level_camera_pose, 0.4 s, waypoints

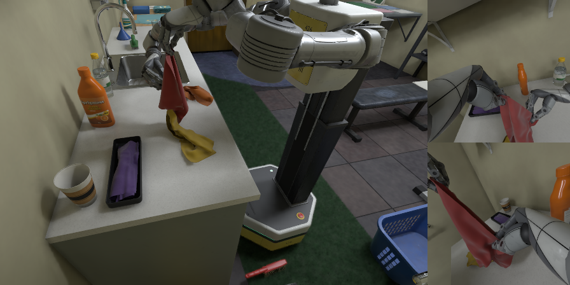R -186 412 816, 65 53 -54, -64 -1 -77, 0, tips 17 43 135, 26 52 135, 7 53 137, -11 51 131. L -140 249 756, -32 93 18, 84 19 50, 0, tips 18 -45 135, 27 -55 136, 6 -56 136, -11 -51 132. Base. Camera 1505, 2 66 75, 100 -3 0
R454603454565553446436499423000t500500500i500500500m500500500r500500500 L465562439468593518584519550000t500500500i500500500m500500500r500500500 B500500500

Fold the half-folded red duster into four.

R446603452565553445436499423000t502519493i497489495m499493495 L458562438468593518584519550000t503480492i496512495m500507497 B474500499
